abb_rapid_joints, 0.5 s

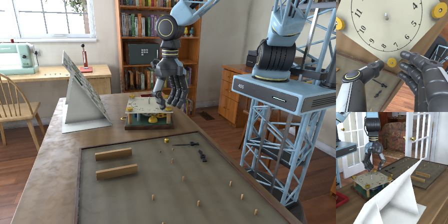R joints -49 39 -69 126 49 50 114, 547 -51 109, 0 0 -100, -97 -25 0, 36, tips 0 -31 176, 30 28 178, 0 29 178, -30 28 178. Torso joints 475. Base. Camera 912 663 396, -42 -83 -38, -89 45 2
MoveAbsJ [-49.1,39.2,-68.8,126.2,49.4,50.3,114.2], vmax, fine, tool0;
g_MoveTo 36.5;
Set_thumb [0.0,-31.2,175.7];
Set_index [30.3,28.1,178.2];
Set_middle [0.0,28.6,178.1];
Set_ring [-30.3,28.4,177.9];
Set_torso [474.8];
Set_base [0.0,0.0,0.0];

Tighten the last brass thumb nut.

MoveAbsJ [-43.5,30.4,-64.2,122.6,36.6,49.6,81.6], vmax, fine, tool0;
g_MoveTo 36.2;
Set_thumb [0.0,-31.1,175.7];
Set_index [30.3,28.2,178.1];
Set_middle [0.0,29.3,178.1];
Set_ring [-30.3,28.9,177.8];
Set_base [0.0,-0.1,0.0];
